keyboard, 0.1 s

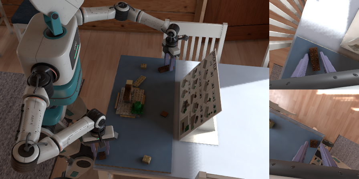R -144 1171 700, 1 100 1, -98 1 -18, 46. L 215 1189 1308, 0 100 0, 41 0 -91, 46. Base. Camera 1224, 1 73 68, 100 -1 0

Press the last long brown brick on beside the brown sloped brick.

L> f1
